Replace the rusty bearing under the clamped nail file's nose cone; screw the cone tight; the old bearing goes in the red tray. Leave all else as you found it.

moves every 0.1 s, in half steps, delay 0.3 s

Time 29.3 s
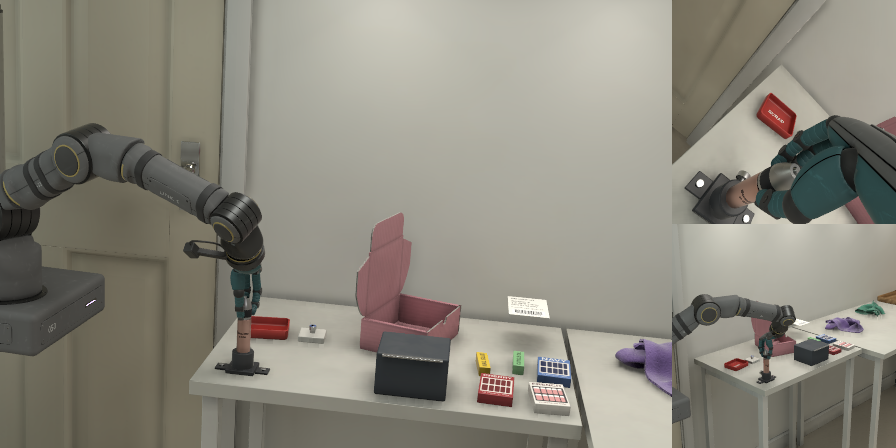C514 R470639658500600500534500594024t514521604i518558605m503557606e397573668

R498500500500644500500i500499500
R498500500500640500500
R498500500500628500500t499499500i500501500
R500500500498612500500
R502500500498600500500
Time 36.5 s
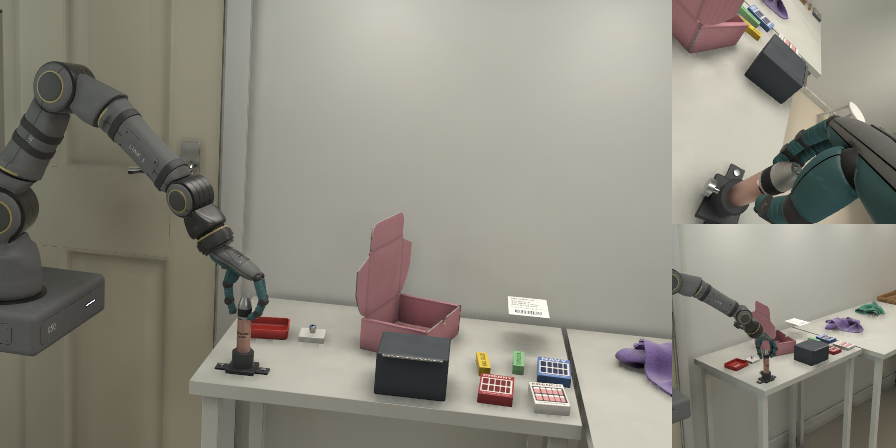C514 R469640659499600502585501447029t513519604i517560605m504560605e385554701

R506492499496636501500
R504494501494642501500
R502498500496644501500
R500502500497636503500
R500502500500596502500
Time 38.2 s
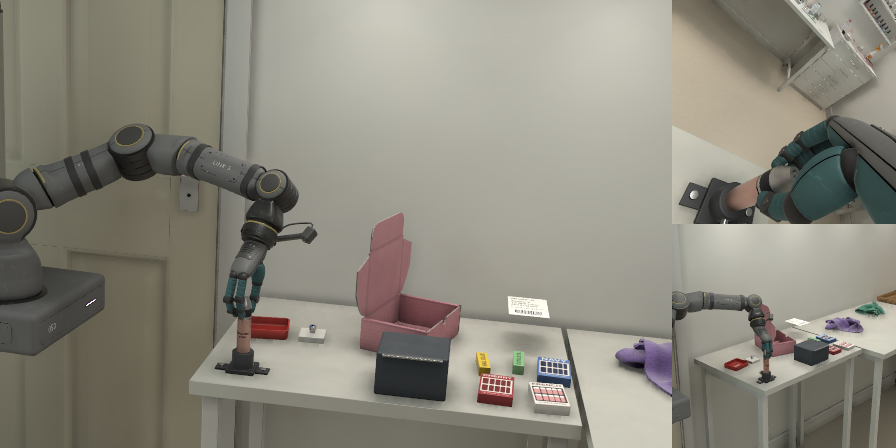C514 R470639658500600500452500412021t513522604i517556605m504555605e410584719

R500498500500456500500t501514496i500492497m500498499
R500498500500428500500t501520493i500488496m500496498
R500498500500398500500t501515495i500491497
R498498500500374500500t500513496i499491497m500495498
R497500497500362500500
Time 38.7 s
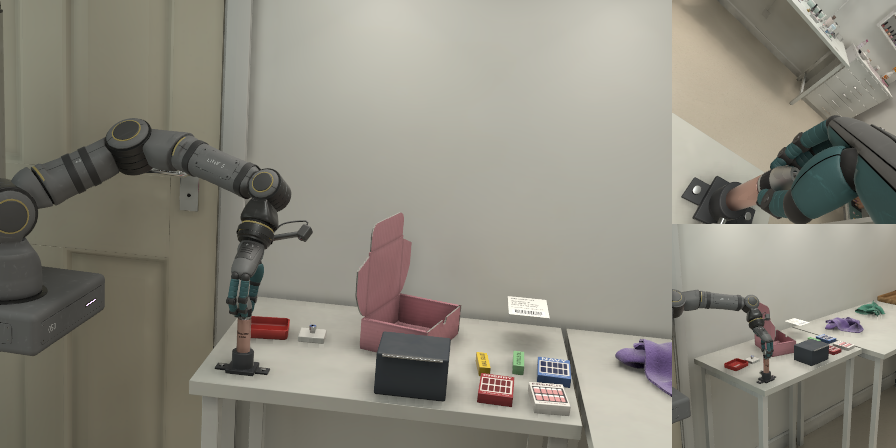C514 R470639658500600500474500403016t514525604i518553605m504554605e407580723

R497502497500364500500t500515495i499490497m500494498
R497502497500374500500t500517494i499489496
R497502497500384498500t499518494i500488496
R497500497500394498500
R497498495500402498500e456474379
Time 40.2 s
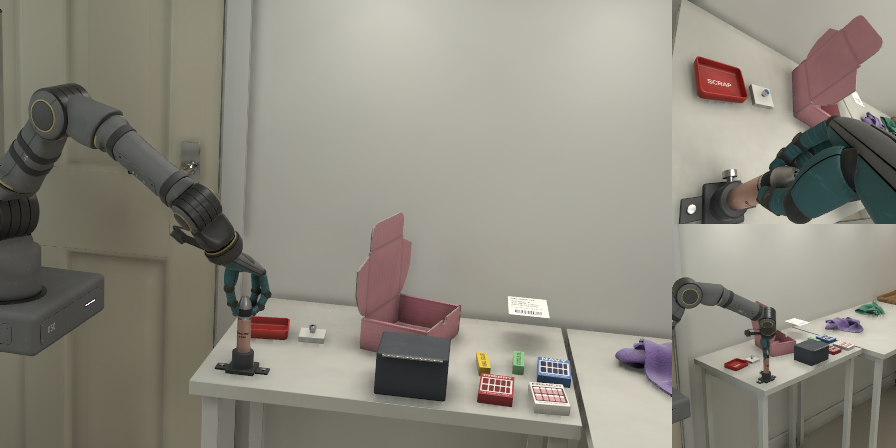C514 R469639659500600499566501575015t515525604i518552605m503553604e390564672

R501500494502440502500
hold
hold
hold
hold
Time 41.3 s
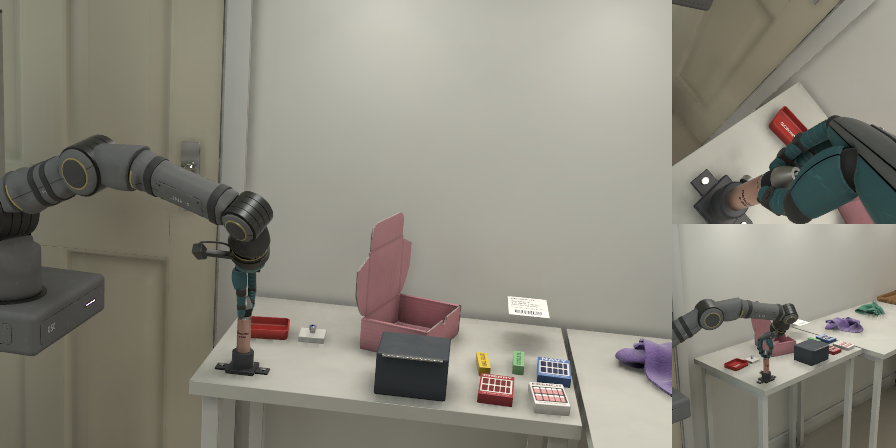C514 R469639658500600500503500600015t514526604i518553605m503554604e402581667

R503498497502506500500t501499500i500501500m500501500
R503498497502512500500i500501500
R503498497500520500500t500498500i500502500m500502500
R500498498500538500500t499498500i500502500m500502500
R500500498500558500500t499496500i500503500m500504500
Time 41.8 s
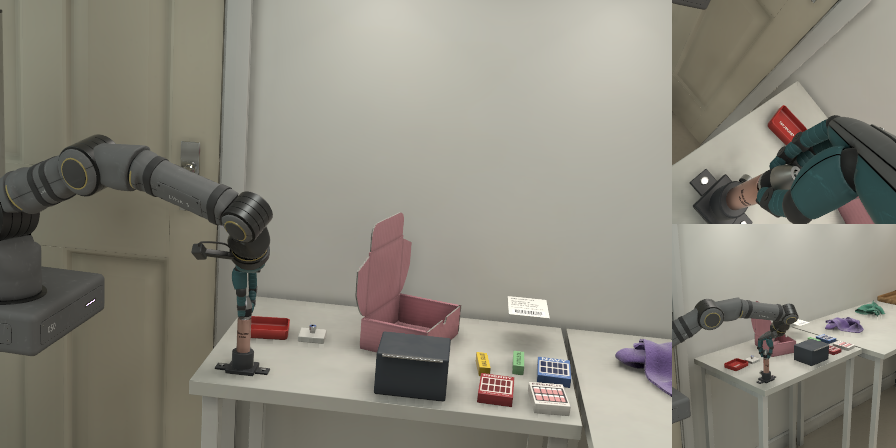C514 R469639658500600500506500600019t515524604i518555605m503555605e402581667

R498498500502586500500m500503500
R498498500502608500500t500498500i499502500
R498498500500622500500t499499500
R498500500500626500500
R498500500500628500500t499499501i500501500m500501501
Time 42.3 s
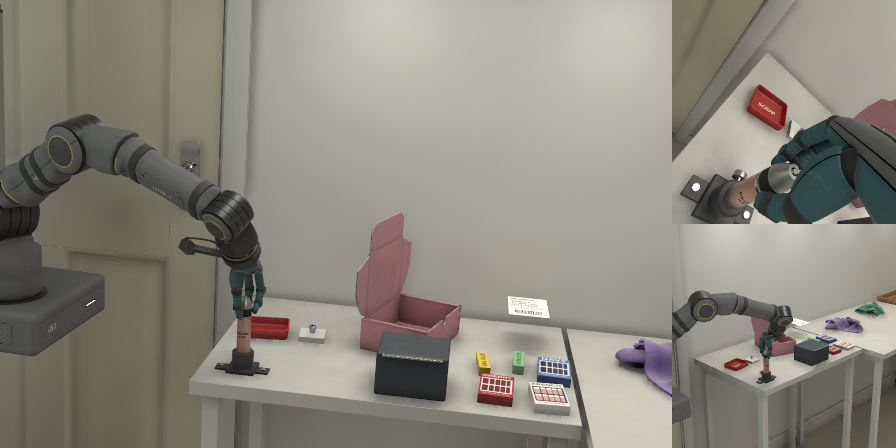C514 R470638658500600500550500587026t514520604i518559605m503559605e393569669

R500500500500626500500
R500500500500624500500
R500500498498618500500t499500500
R500500498498610500500
R504498501498602500500
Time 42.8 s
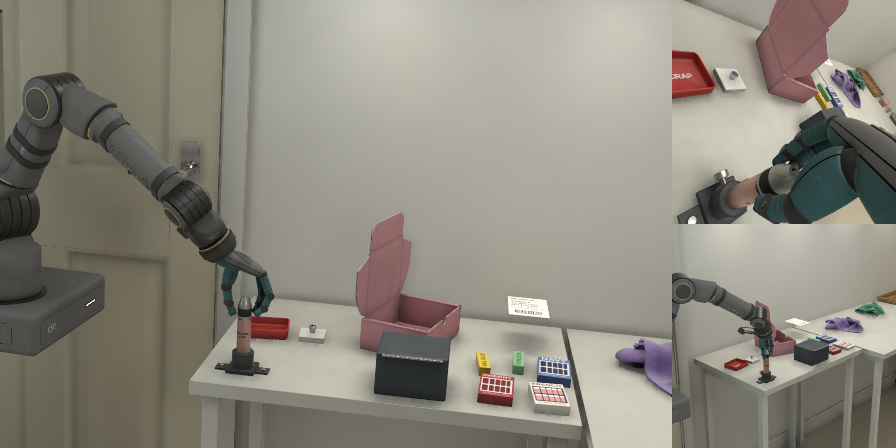C514 R469639658499600501599501513029t513519605i518560605m503560606e382555682

R504498501500600500500
R504498499498606500500e549532634
R505496497496614499500
R505492497494620501500
R504490499494616501500
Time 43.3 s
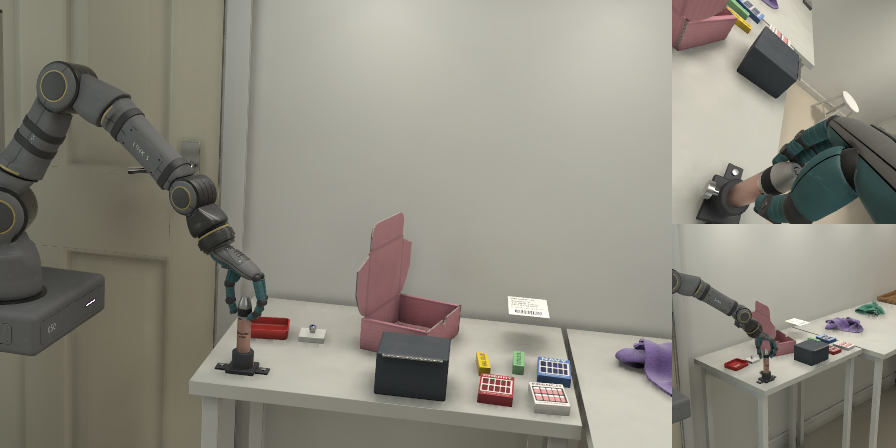C514 R469640659499600503580502440029t513519605i518560605m503560606e386554703

R504494501496582501500
hold
hold
hold
hold
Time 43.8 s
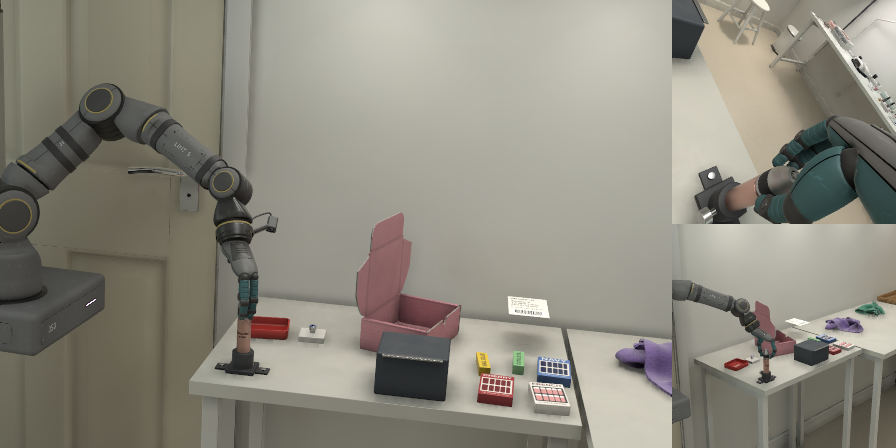C514 R470638658500600501523501403029t513519605i518560605m503560606e397568722

Rt500504500i500496500m500496500
R498500500498496500500t500505500i500494500m500494500
Rt500505500m500494500
R500498500500494500500t500505500i500495500m500495500
R500498498500490500500t500503499i500497499m500499499
R500500498500482500500t501509497i500493498m500497498
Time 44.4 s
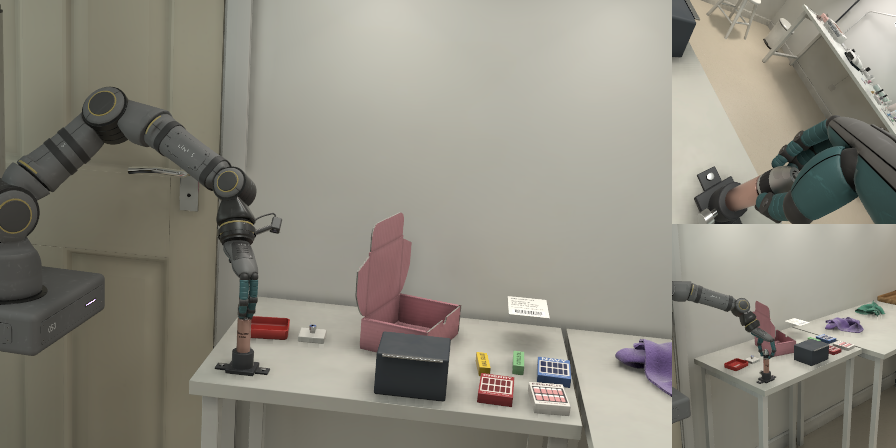C514 R470639659500600500523500403021t513522605i518556606m503556606e397568723

R500500500500466500500t501516494i499490496m500495497
R500500500500446500500t501518494i499489496
R498500498502418502500i499488496m501494498
R498502498502396502500
R498500498502392500500t501518494i500487496
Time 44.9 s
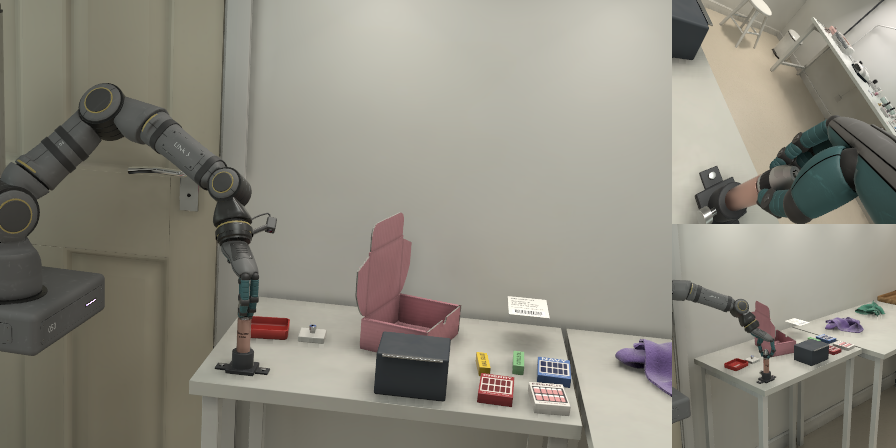C514 R470639659500600500536500407016t513525604i518554605m503553605e394564720

R498498498500398498500
R498498498500404498500
R498498498500404500500e470494399
R498498498500400500500
R500498498502392498500
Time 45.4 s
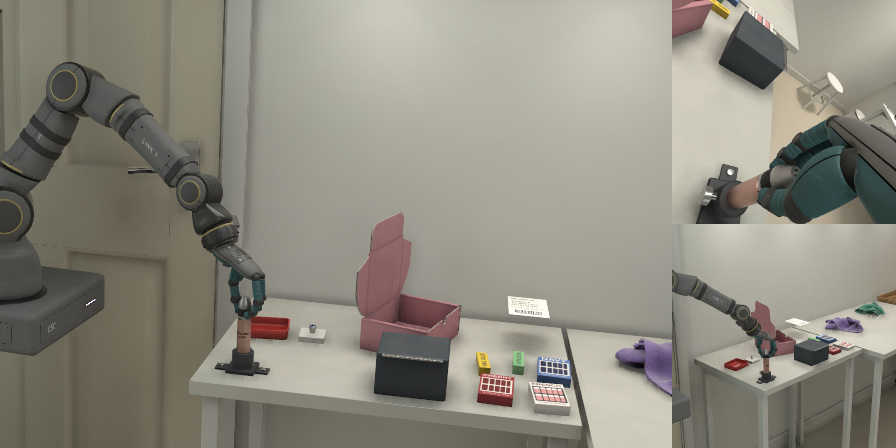C514 R470639659499600500587501452016t514525604i518553605m504553605e384553697

R500498498502384498500
R500498498504376499500
R500500498502374498500
R500500498504372499500
R501500496502372500500
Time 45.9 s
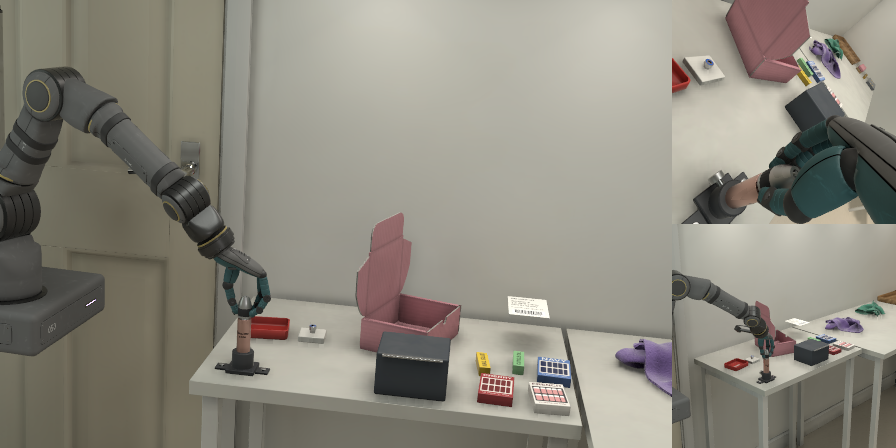C514 R469638659499600499597501525015t514525604i519553605m504553605e384557679

R501500496502372500500
R500498498502374502500
R498496498502402502500
R498492498502442502500
R498492498
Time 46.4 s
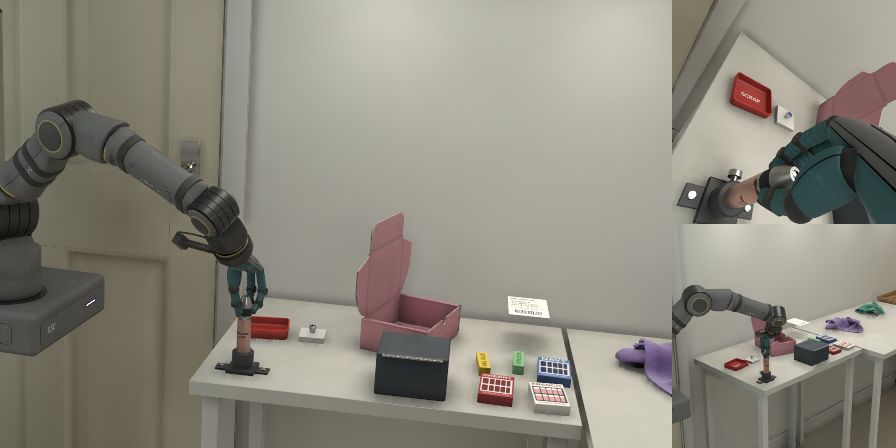C514 R470638658501600499538501593015t514525604i519553605m504553605e397574667

hold
hold
hold
R500474500
R502450500500502500500
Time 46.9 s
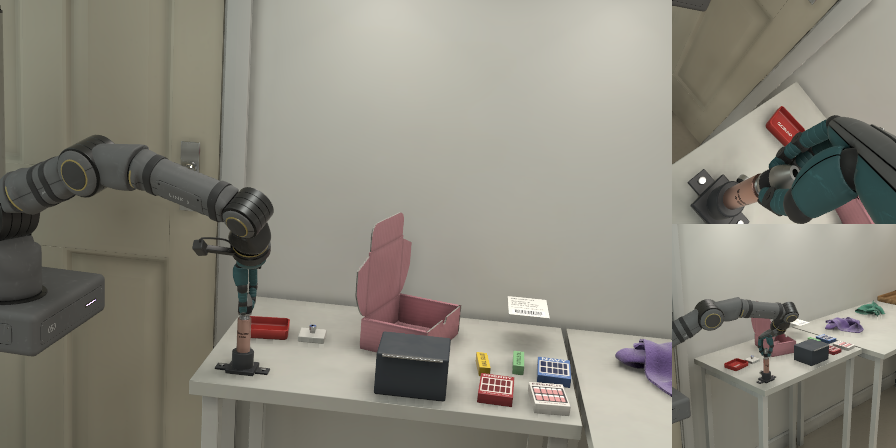C514 R470637658500600500504500600015t513525604i519553605m504553605e402582666

R513428507500512500500
R527430516500524500500
R549450530500544500500
R567474540500560500500
R578490546500572500500
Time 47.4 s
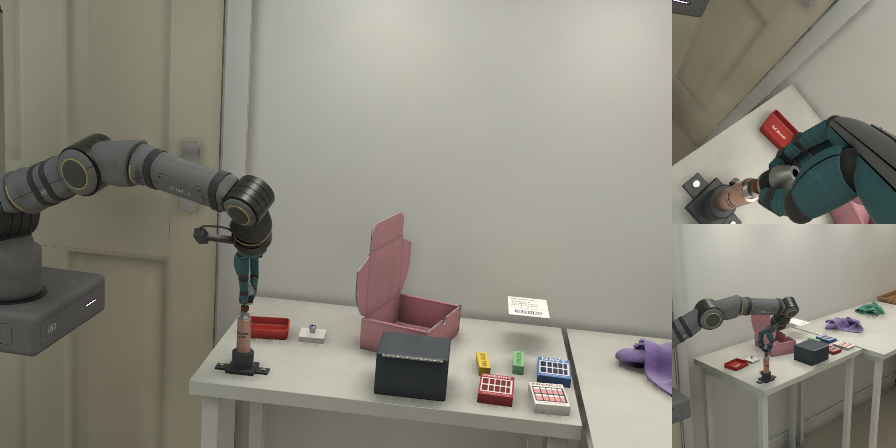C514 R471629659500600500508500600015t513525604i519553605m504553605e402581667

R582498547500578498500
R578506544500578498500
R571516541500576498500
R565536537500568498500
R558560534500554498500
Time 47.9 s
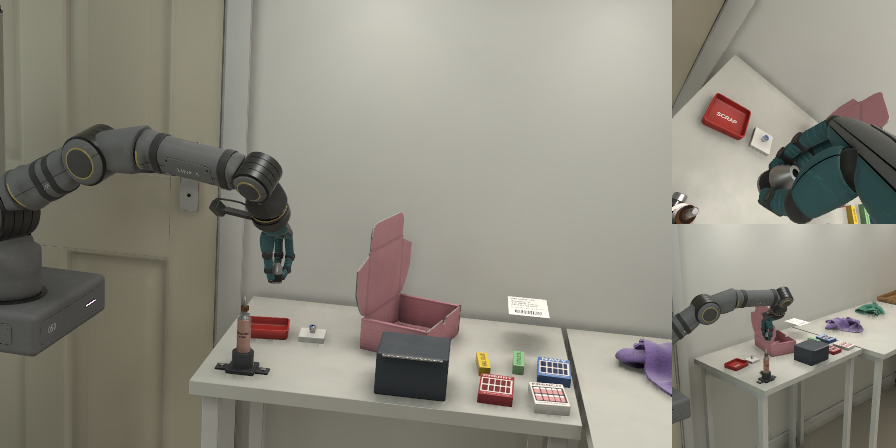C514 R485624667499600499551501586015t513525604i519553605m504553605e402576673

R542594524500534498500
R526620514
R511634505500506500500
R504632501
R500612500e524542493
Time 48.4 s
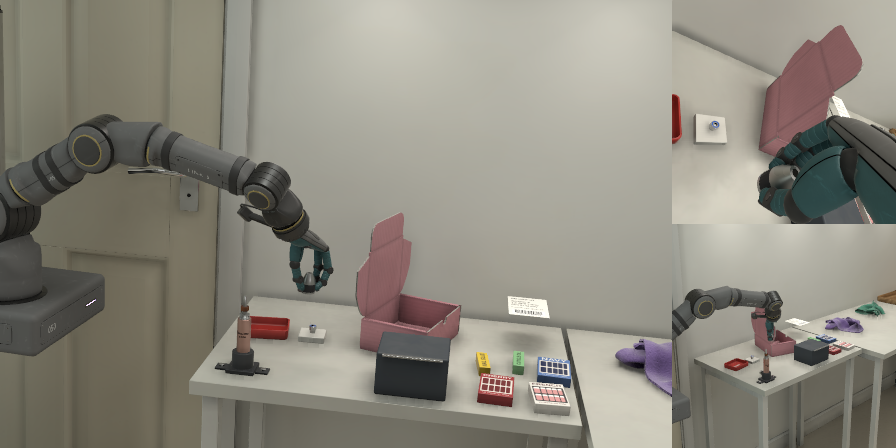C514 R497636674500600500581500559015t513525604i519553605m504553605e404576678

R498588500
R498558500
R498538500
hold
hold
